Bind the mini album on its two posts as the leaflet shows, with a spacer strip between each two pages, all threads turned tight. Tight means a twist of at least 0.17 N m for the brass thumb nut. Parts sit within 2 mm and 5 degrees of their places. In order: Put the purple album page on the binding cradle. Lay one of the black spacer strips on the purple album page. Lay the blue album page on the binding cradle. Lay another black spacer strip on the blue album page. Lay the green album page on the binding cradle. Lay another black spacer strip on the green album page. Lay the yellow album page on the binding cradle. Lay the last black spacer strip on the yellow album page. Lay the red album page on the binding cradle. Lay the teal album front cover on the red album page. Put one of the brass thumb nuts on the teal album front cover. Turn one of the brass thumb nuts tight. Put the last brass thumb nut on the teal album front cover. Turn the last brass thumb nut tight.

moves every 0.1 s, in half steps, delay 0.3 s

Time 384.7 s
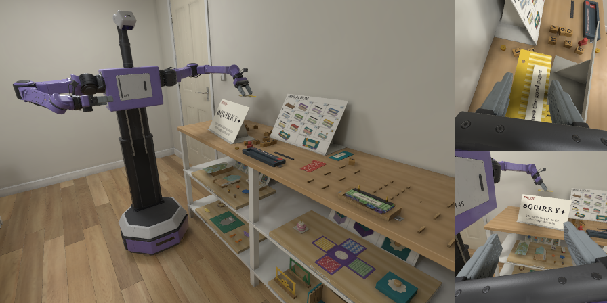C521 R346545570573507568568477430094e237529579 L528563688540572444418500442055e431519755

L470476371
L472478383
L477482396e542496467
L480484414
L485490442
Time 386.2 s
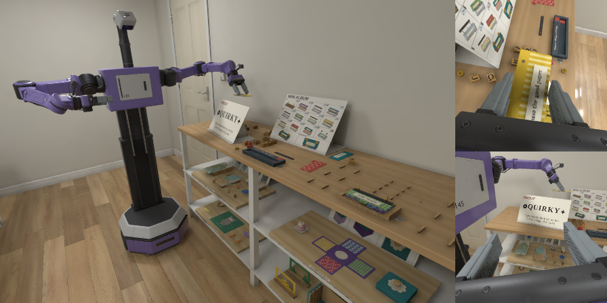C521 R346545570573507568568477430094e237529579 L519555648538572442417499445055e445518745

B524500500
L504502494502500499500 B530500500
B536500500
B543500501
B549500501
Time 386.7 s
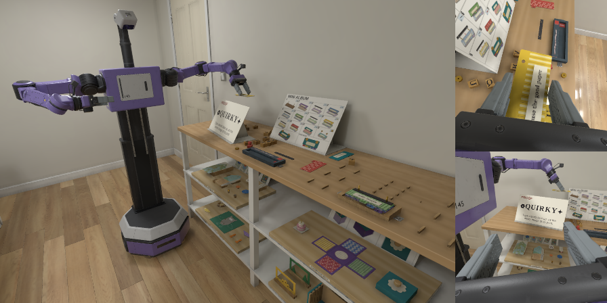C521 R351545562573507568568477430094e242529571 L524555641538572442417500445055e450518738

B554500501
B559500500
B564500500
B568500501
B571500501
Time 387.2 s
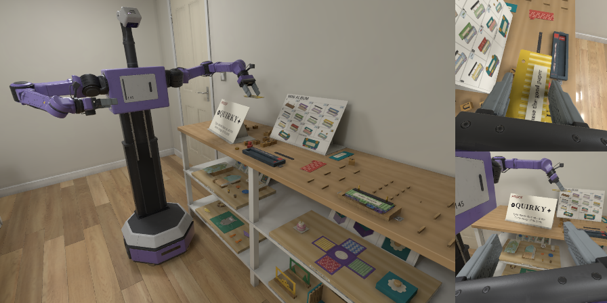C521 R365545541573507568568477430094e256529550 L538555620539572442417500445055e464518717

B573500501
B575500501
B577500501
B579500501
B579500501
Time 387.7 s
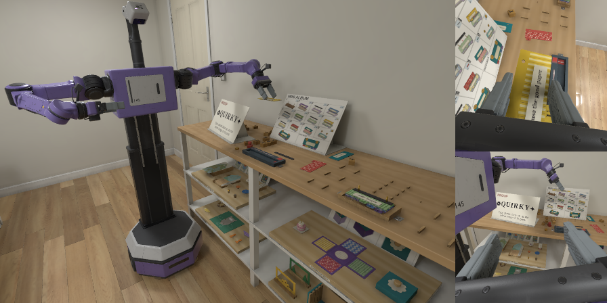C521 R385545511572507569568477430094e276529519 L558555590539572442417500444055e483518687

B578500501
B576500501
B575500501
B572500501
L498500501 B569500500
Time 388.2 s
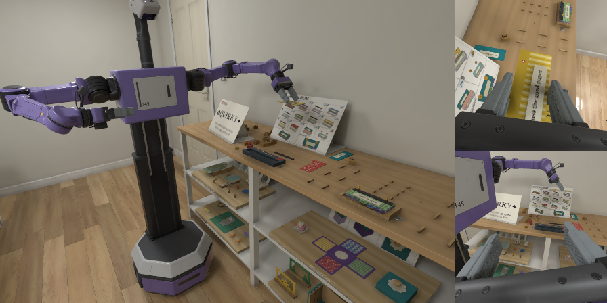C521 R407545477572507569568477431094e298529486 L580555557539572443417500444055e505518654

B566500500
B562500501
B557500501
B552500501
B547500500
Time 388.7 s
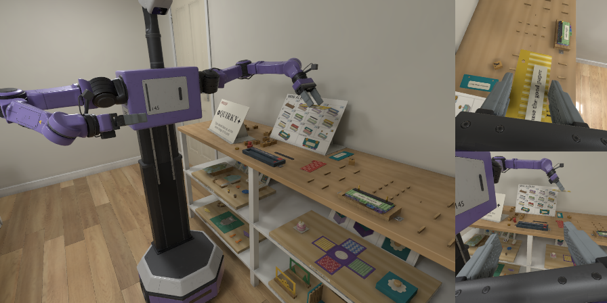C521 R426545448572507569568477431094e317529457 L599555529539572443417500444055e524518625

B540500500
B534500500
B527500500
B521500500
B513500500
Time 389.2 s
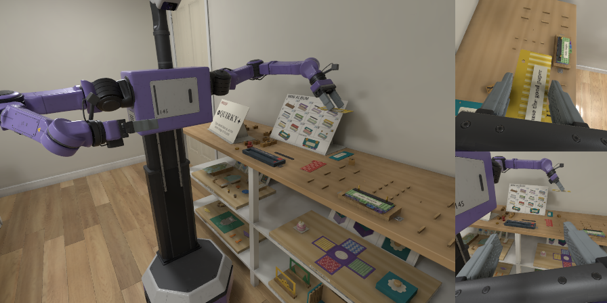C521 R439545429572507569569477431094e330529438 L611556510539572443417500444055e536518606

B506500500
hold
hold
L498510486
L498526463
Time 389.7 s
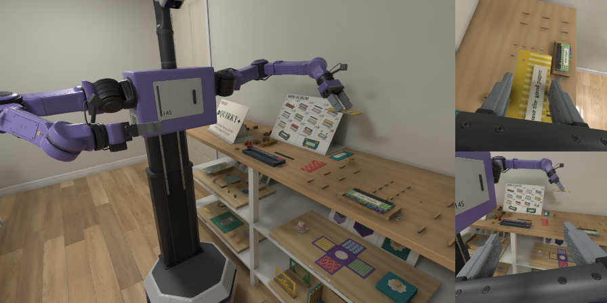C521 R442545424572507569569477431094e333529432 L615556505539572443417500444055e539518601

L498548435
L499560418
L496572404
L495578394500498500500
L492584387
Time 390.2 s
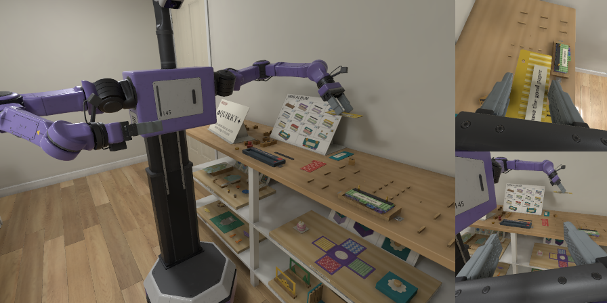C521 R442545424572507569569477431094e333529433 L614561498539572443417500444055e544520597

L493586382499498498500
L492588380499498498500
L492588380
L492586380499498498500
L493588382
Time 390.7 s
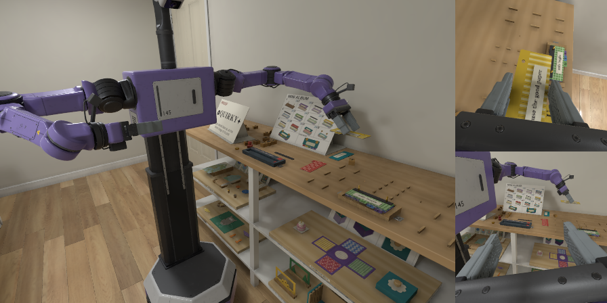C521 R442545425572507569568477431094e333529433 L614576477539572443418500443055e555528584

L493586382e528566392
L494586384e519568391
L494580391499498498500
L494574399
L494566411
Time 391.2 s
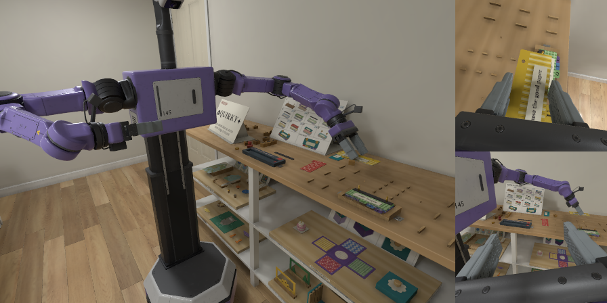C521 R442545425572507569568477431094e333529433 L612592455540572443418500443055e562539564

L495558422
L497548434500498500500
L497540446
L498526463
hold
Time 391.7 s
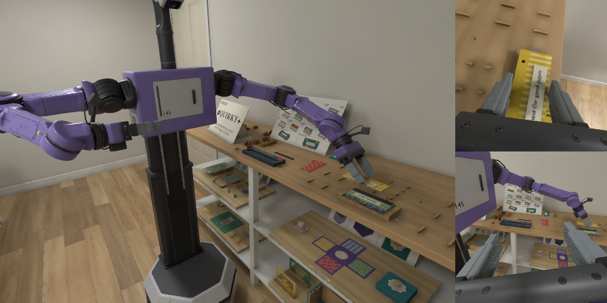C521 R442545425572507569568477431094e333529433 L612605438541572444419500442055e562548547

hold
hold
hold
hold
hold
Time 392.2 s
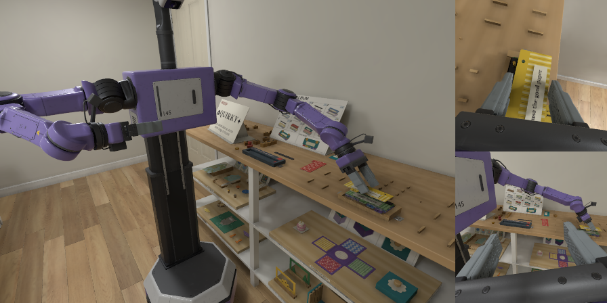C521 R442545425572507569569477431094e333529433 L611608433541572444419500441055e561550541

L503500501
L508502504
L511502507
L513504506
L513504506
L511504507498500501500
L511504507
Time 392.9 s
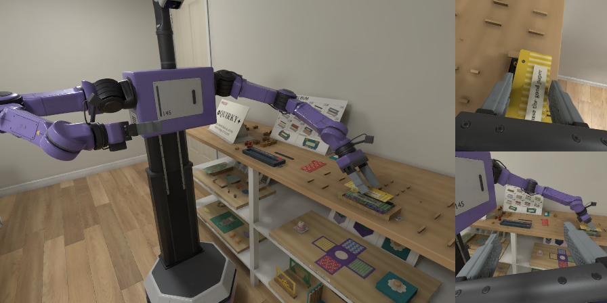C521 R442545425572507569569477431094e333529433 L612609434541572444419500441055e561550541

L511506507
L508508506
L505512503
L503514501
L500514500
